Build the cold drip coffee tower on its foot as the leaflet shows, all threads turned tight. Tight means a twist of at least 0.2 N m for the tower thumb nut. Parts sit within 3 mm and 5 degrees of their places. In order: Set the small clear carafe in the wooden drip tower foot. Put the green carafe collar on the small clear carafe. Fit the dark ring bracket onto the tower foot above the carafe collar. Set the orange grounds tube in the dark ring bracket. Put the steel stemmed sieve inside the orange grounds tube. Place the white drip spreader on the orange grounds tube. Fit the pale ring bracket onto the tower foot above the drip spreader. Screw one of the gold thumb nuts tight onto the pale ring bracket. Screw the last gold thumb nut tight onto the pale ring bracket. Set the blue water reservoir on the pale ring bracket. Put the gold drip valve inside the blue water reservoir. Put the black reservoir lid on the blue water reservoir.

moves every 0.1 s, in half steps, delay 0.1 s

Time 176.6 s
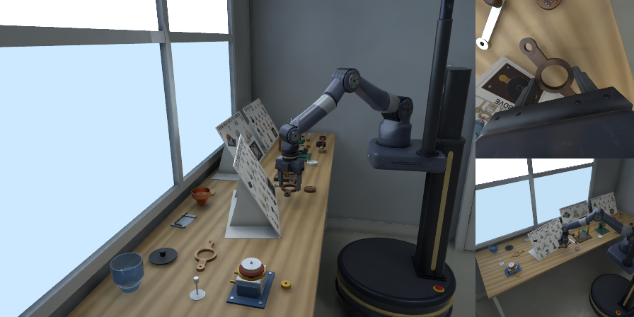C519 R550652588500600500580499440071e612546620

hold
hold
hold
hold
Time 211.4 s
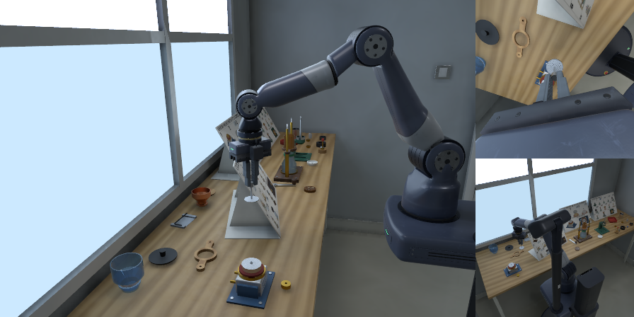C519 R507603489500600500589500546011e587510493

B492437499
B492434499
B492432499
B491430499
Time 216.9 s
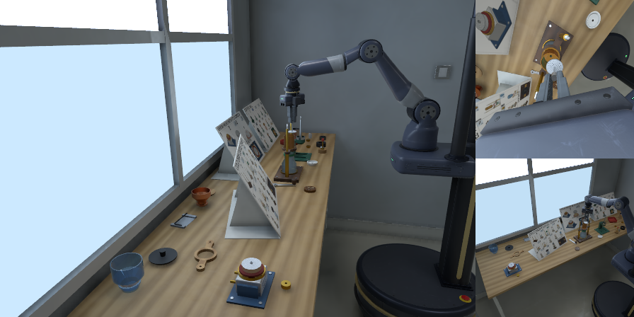C519 R562597658500600500588500547011e644519648

R486508507
R486512507499500501500
R492512503
R499504501
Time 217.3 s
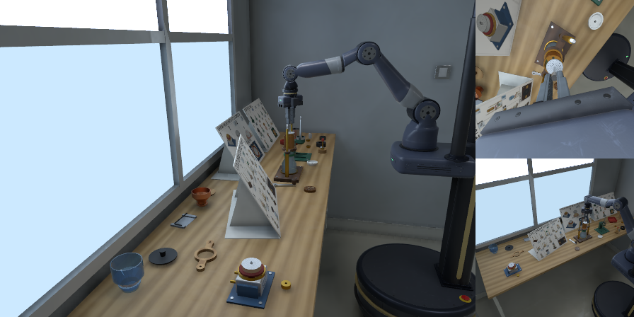C519 R560599659500600500588500547011e642522649

R501500501501500501500
hold
hold
R503504500
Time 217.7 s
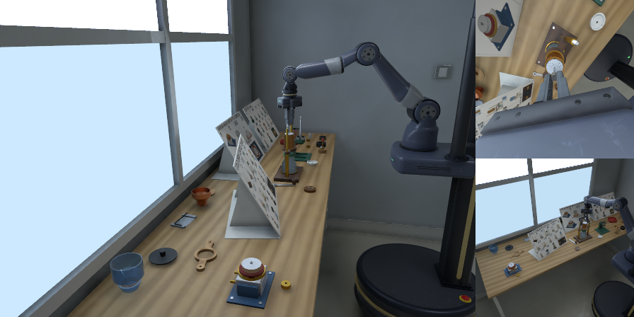C519 R559600659499600500588501547011e642522649

R503512500
R503518500
R504524501
R504530501
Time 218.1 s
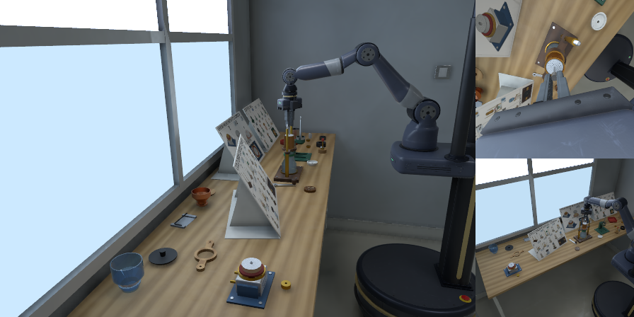C519 R559603659499600500588501547011e641523649

R501536501
R501536501
R503536500
R503536500
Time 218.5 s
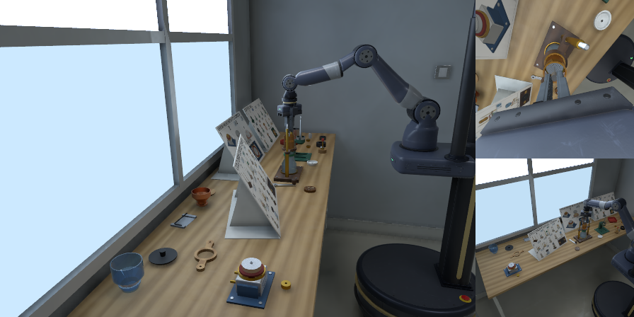C519 R559611659499600500589501547011e639525649

R503534500
R503524500
R504516501
hold
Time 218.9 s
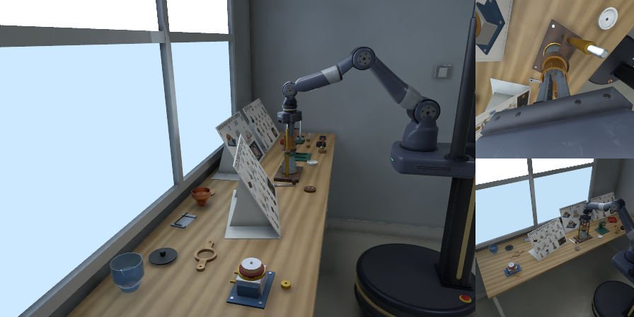C519 R559618659499600500589501546011e637527649

R501500501
hold
hold
R503498500499500499510
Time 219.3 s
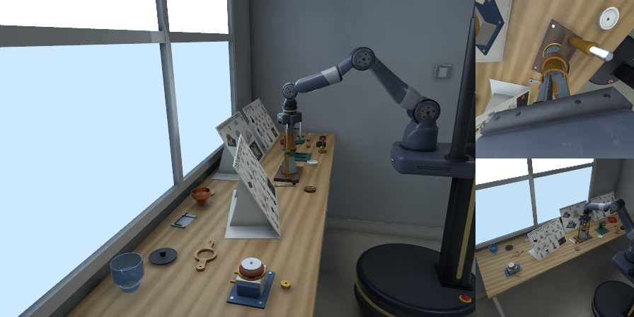C519 R559618659499600500589501547011e637527649

R503496500499500499504
hold
hold
hold
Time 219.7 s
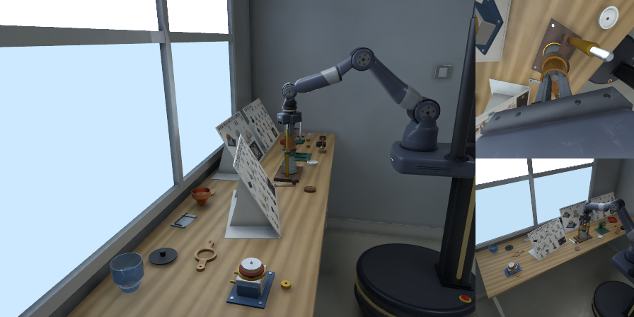C519 R559618659500600500589500547015e637527650

hold
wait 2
R501480501
R507464501501500501500
R534462504507498504500
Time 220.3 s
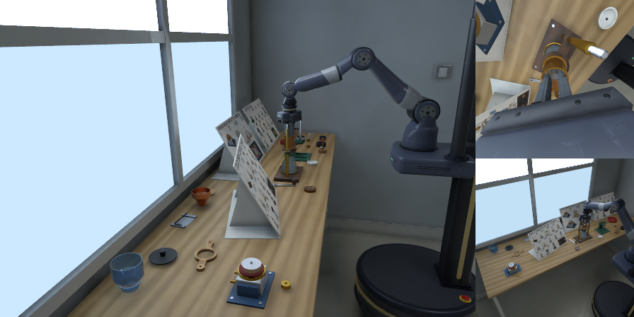C519 R560614659500600500589500546015e638525649

R563470505513496506540
R586484509518496510540
R596502515523496513540
R591528530525494514540
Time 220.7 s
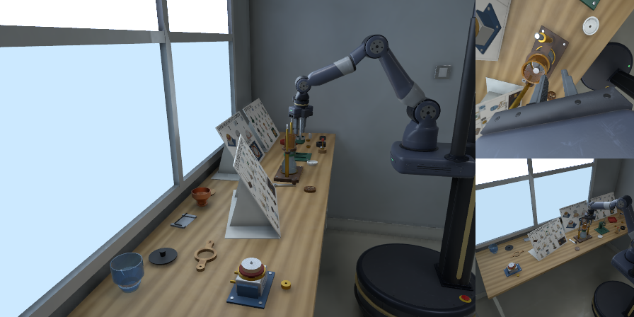C519 R574611661493599510587501548033e649514647

R576548543525492514540
R557566556526494513533
R539574561523494513500
R531574559519494512500
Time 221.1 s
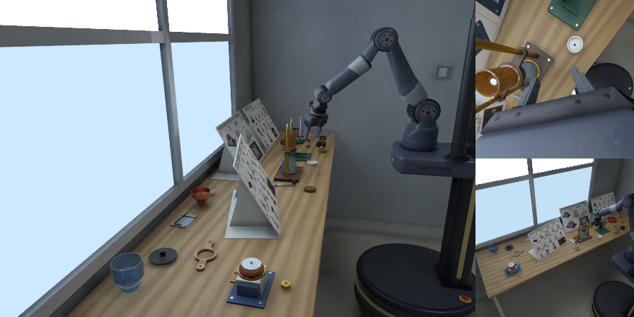C519 R588623671482594529585500553069e659508646

R527566554518496510500
R524558545516496509500
R519548538513496509500
R516540533512496508500
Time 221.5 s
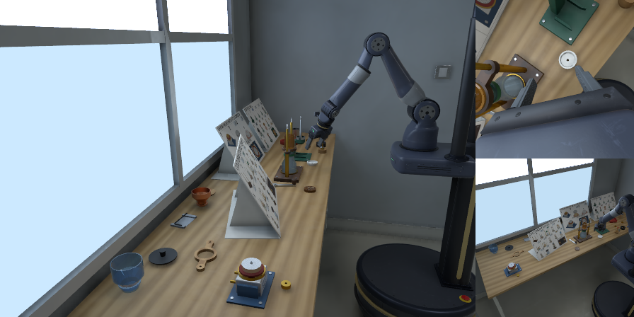C519 R593638684473588540583500556080e651514652

R515534529510498506500
R514532526510498506500
R514530526510498506500
R511526523507498507500
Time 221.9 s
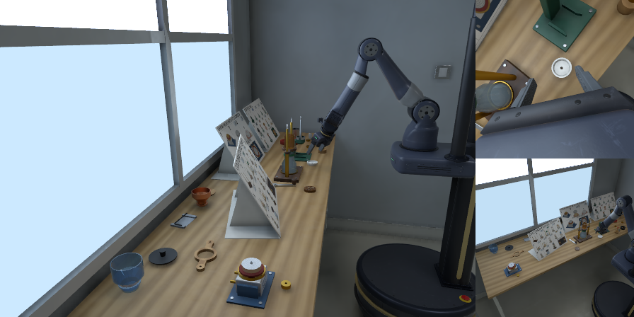C519 R596645689469584545582500557080e647517654

R510522516506498505500
R505512510
hold
hold
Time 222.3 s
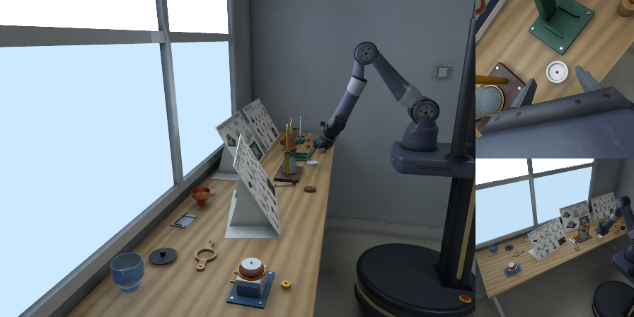C519 R597649692466581548581500558080e644521657

hold
R499510507
R497524513
R493536517
R491542516
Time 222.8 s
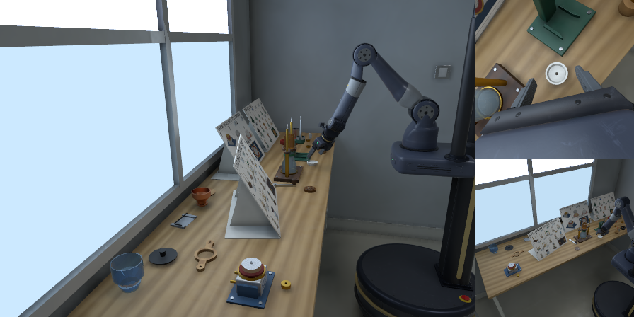C519 R596653694466581548581500558080e641526660

R492538515
R495530512
R496522510
R498518506
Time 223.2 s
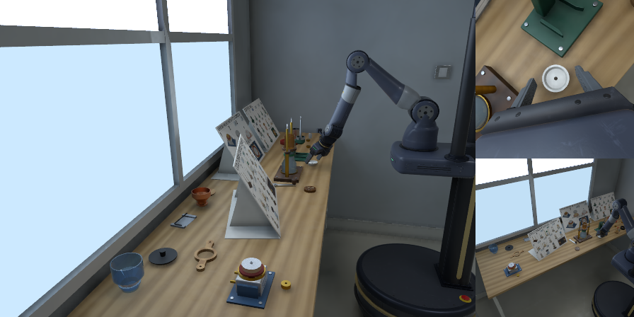C519 R595660696466581548581500558080e637531662

R499510504
hold
hold
R501498499
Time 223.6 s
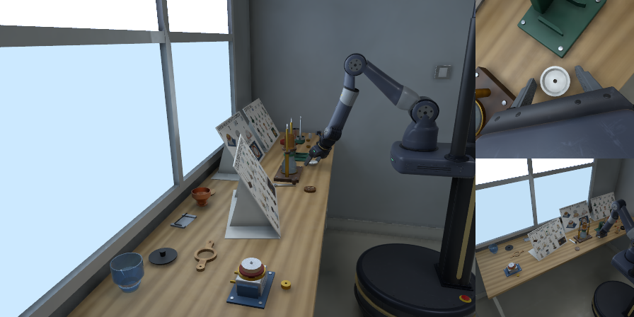C519 R594662698466581548581500558080e635533663

R501498499500500500460
R501498499500500500460
R503498500500500500460
R501498501500500500460
R501500501500500500460
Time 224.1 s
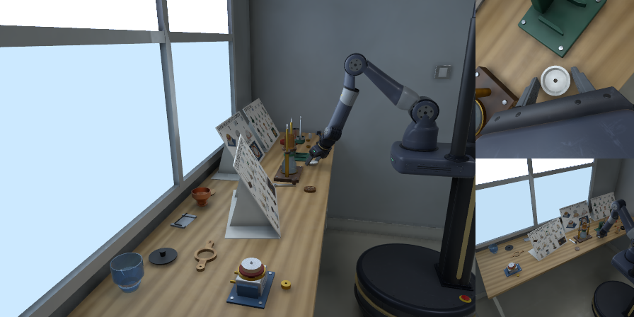C519 R594662697466581548581500558057e635533663

R501500501500500500490
R503500500500500500490
R503500500500500500490
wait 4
R501482499
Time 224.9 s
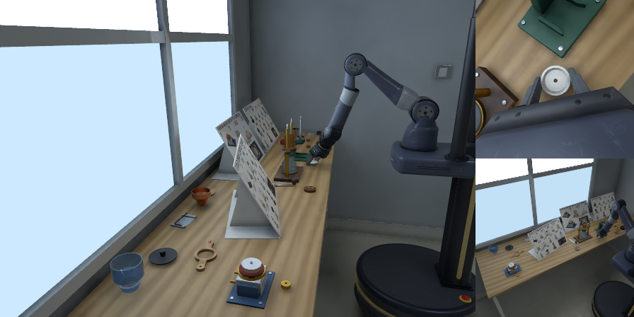C519 R594662697466581548581500558055e635533663

R500464494500498500500
R493442481500492500500
R488430462500486500500
R484422446500482500500
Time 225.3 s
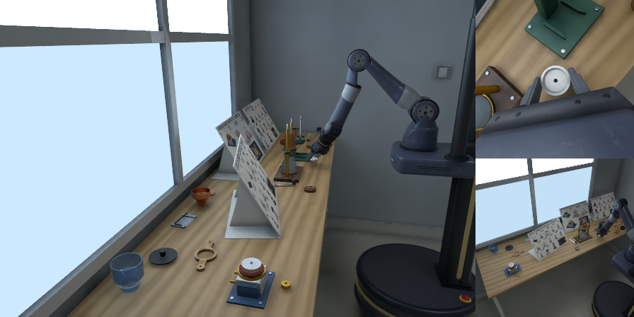C519 R593655695465581547580500560055e639527661

R481420437500478500500
R479420436500476500500
R479422436500476500500
R479424439499478501500
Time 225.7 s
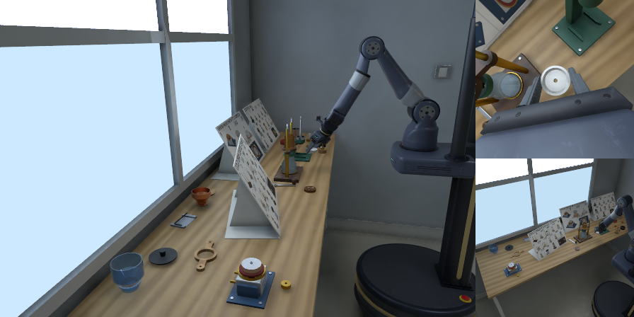C519 R589636681457581540568499574055e653512649

R481426440499480501500
R482428442500480500500
R481430443500478500500
R475432446500478500500
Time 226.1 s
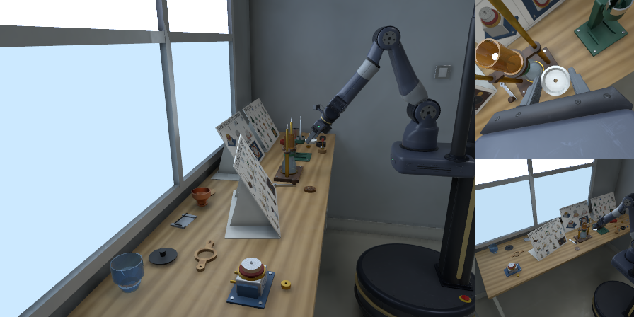C519 R585620667451581533556500583055e665504643

R471436451500478500500
R461446463500478500500
R448456478500478500500
R437472495500480500500
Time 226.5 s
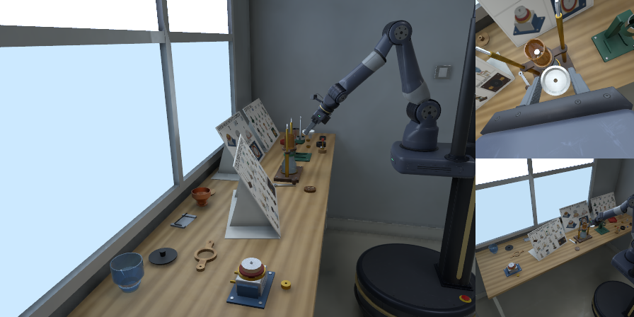C519 R577607657446581525541500591055e669502641

R435486507500482500500
R450496512500486500500
R468498509499490501500
R486498507
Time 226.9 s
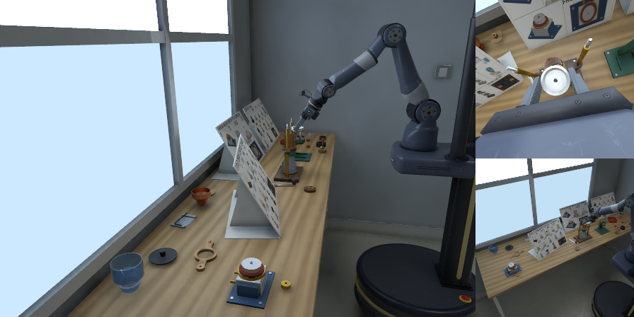C519 R565605658444581518530500595055e663505643

R497498503
R501498501501500501500
hold
hold
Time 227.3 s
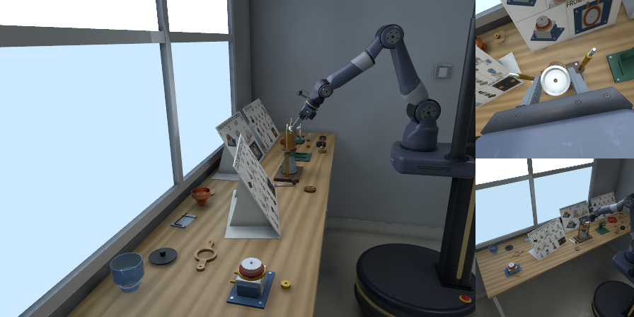C519 R563605659443581517529500596055e663505643

hold
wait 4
R492504503
R483510507499500499500
R475514510
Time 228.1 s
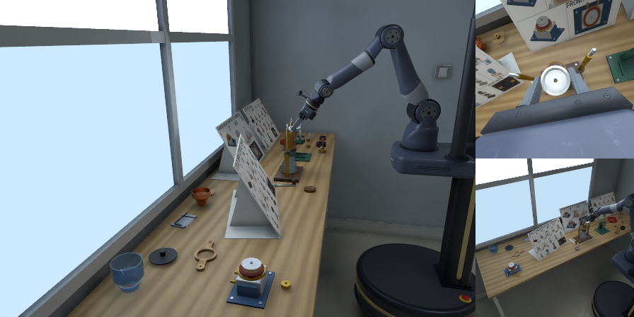C519 R562606659444581517529500596055e661506644

R475514510
R483514507
R495512503
hold
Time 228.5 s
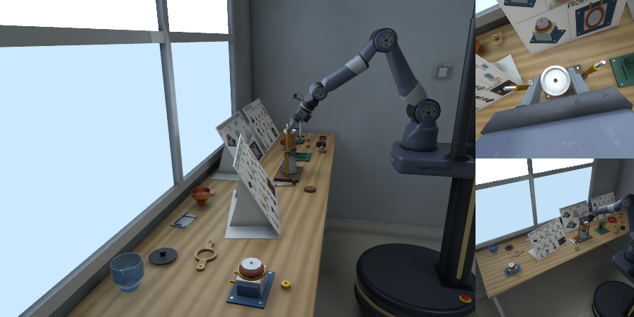C519 R557609660444581517529500596055e656509645

hold
hold
R503504503499500499500
R503508503
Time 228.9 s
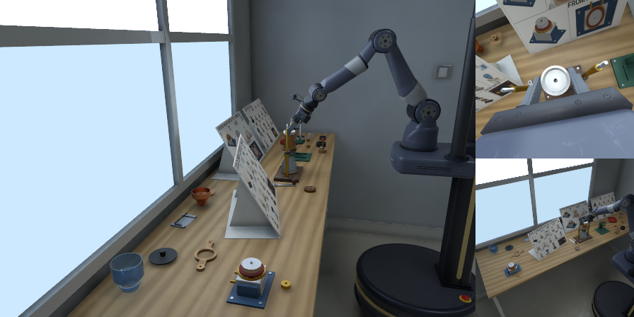C519 R557609660444581517529500596055e656509645

R501510501
R503508500
R503508500
R503506500
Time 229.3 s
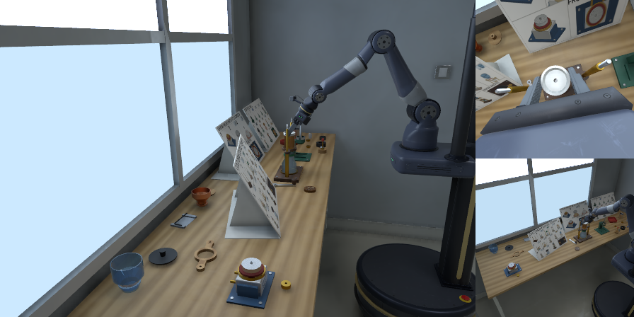C519 R557612661444582516529500596055e655510645

hold
hold
R501500501500500500513
hold
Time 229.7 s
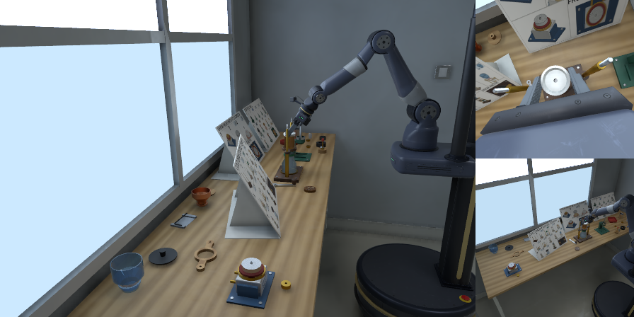C519 R557612661444581517529500596055e655510645

hold
R503496500
hold
hold
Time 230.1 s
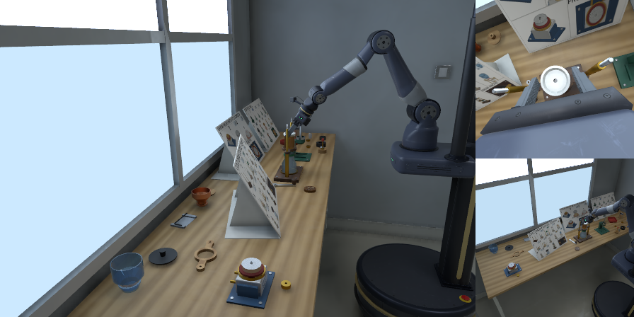C519 R557612661444581517529500596068e655510645

hold
R508484499
R520470496
R544472486
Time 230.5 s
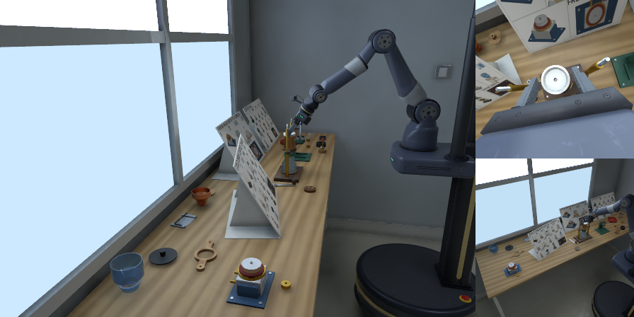C519 R559609660444581517529500596068e658508644

R569486476500500500528
R579496474
R571502477
R553506483
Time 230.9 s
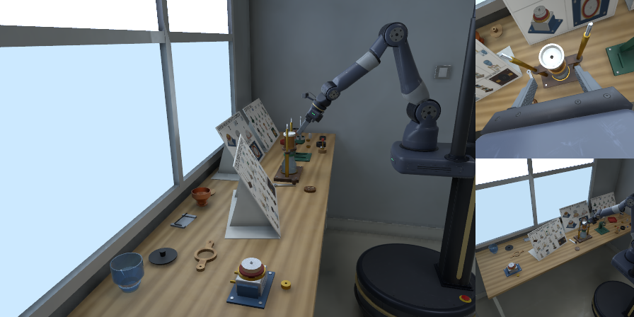C519 R574608655444581517529500596087e668502642

R535504488
R518502495
hold
R501500501
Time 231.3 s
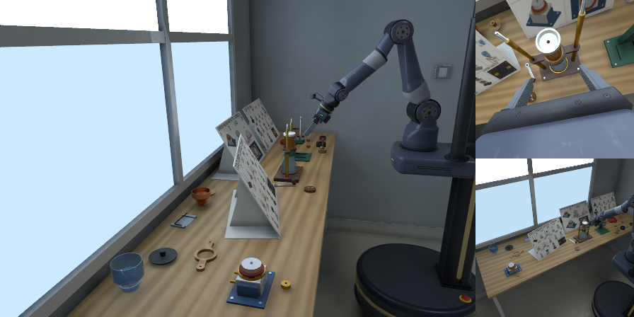C519 R579609654444581517529500596096e671501641

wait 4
R500500503
hold
hold
hold
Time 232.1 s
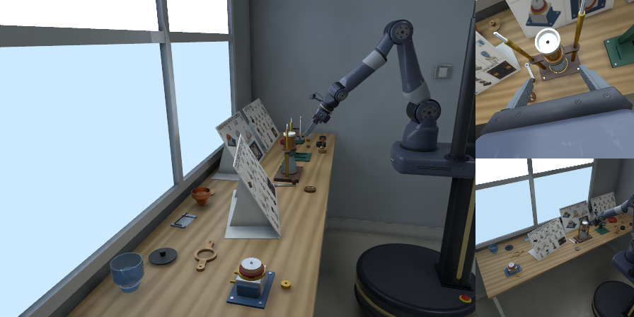C519 R578609654444581517529500596096e671501641

B500501500
B501506500
B502512500
B503518500
B503525501
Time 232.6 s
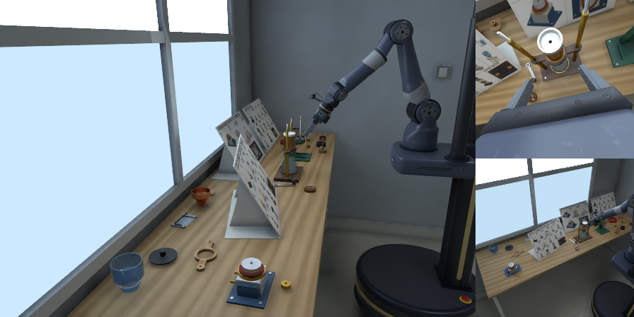C519 R577609652444581517529500596096e670501639

B504531501
B505537500
B506542500
B506546501
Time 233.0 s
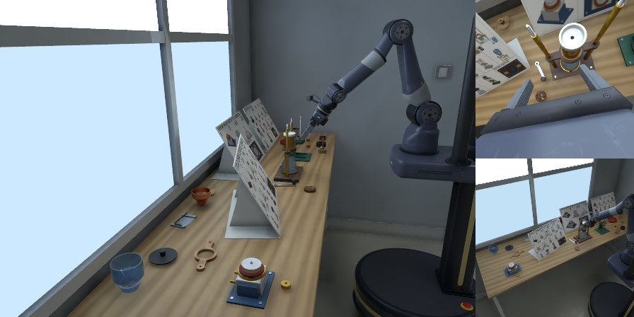C519 R570609638444581517529500596096e662501623

B507552501
B508556501
B509560501
B509564501
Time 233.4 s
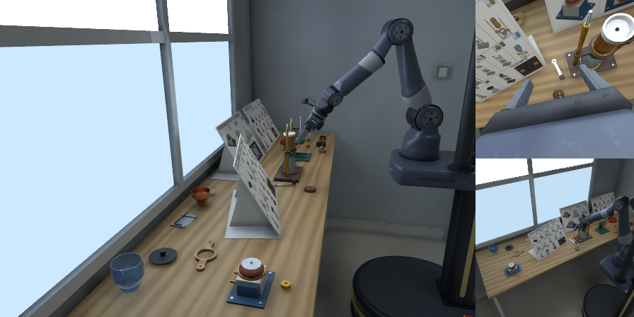C519 R560609616444581516528500596096e651501601

B509565501
B509569501
B510570501
B510571501
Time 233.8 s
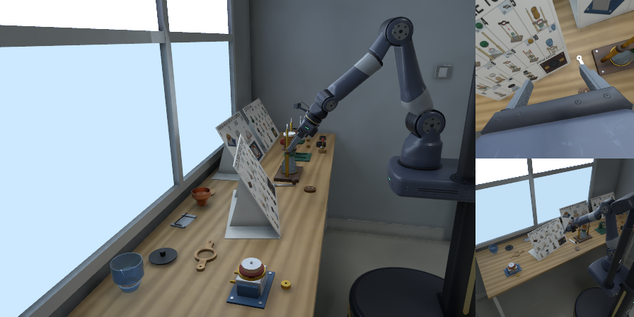C519 R549609593444581516528500596096e641501581

B510572501
B510572501
B510573501
B510570501
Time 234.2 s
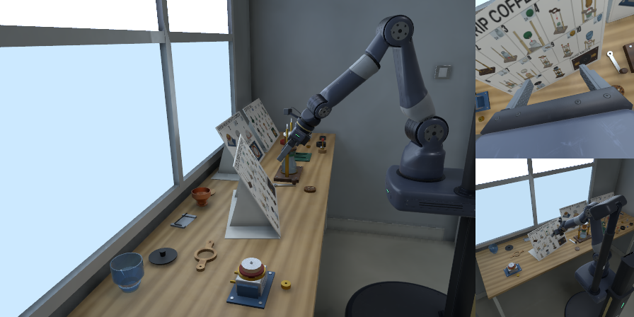C519 R535609564444581516528500596096e628501552

B510570501
B509568501
B509565501
B509560501
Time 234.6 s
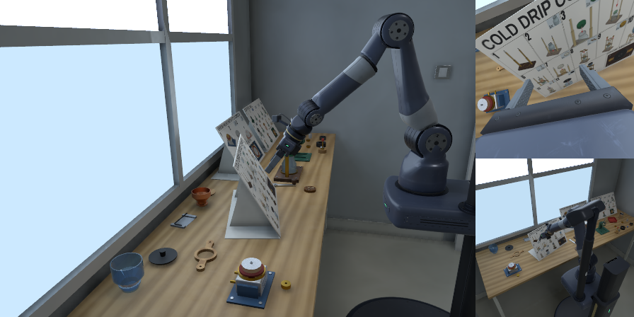C519 R522609535444581516528500596096e614501524

B508558501
B507554501
B507550501
B506545500
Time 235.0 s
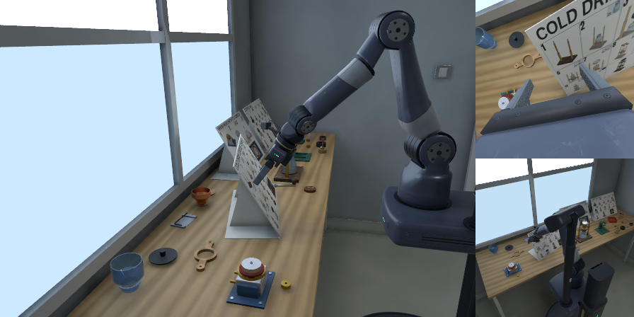C519 R509609509444581516527500596096e601501496

B505539500
B505533501
B504528501
B503522500
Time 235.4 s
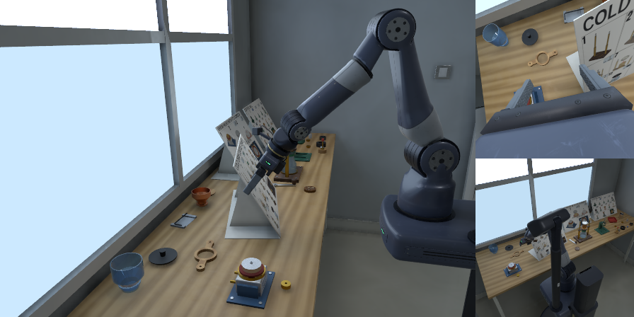C519 R503609496444581516527500596096e596501485

B502515500
B501509500
hold
hold
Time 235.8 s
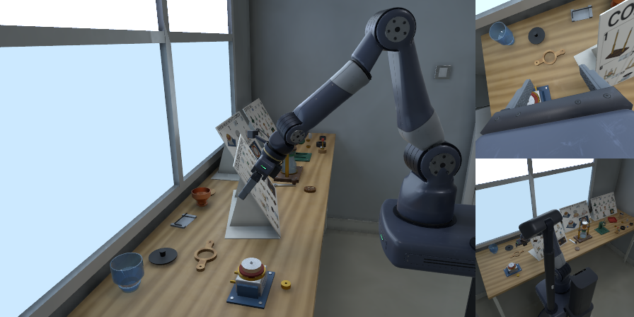C519 R500609489444581516527500596096e593501478

hold
hold
R492510501500508500500
R482520500501516501500
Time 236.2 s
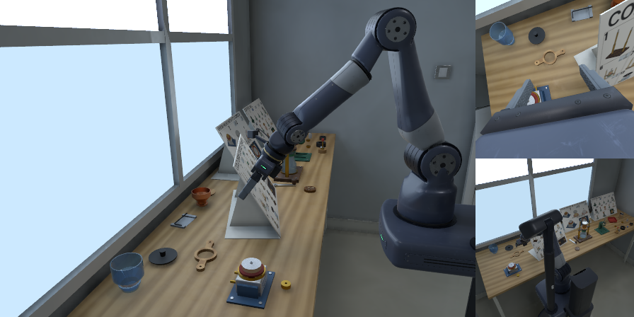C519 R500609489444581516528500596096e591502478

R473530497500522503500
R471534496500524503500
R464540498500530503500
R460546497502534504500
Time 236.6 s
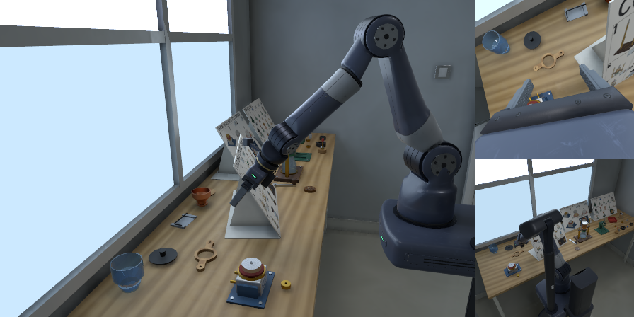C519 R494616488447581526544500590096e580508475

R456548496503536503500
R457548494503536503500
R459550495502536504500
R459550495502538504500
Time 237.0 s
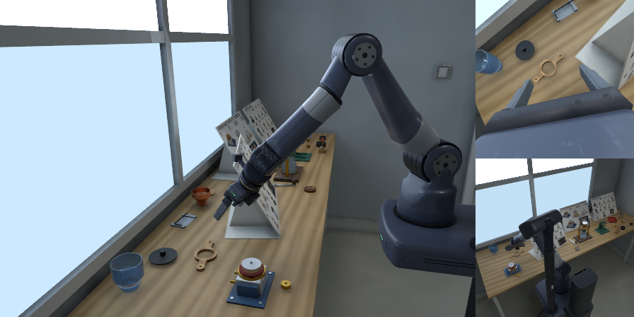C519 R484627487454579541567500575096e565520470

R459548495503536503500
R460548494503536503500
R461548495501536501500
R461546495501534501500
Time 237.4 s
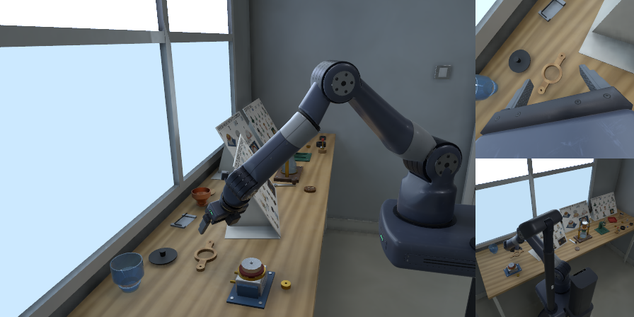C519 R475638485466578553585500553096e553536464

R469538496501526501500
R481524497501518501500
R493510499501510501500
hold
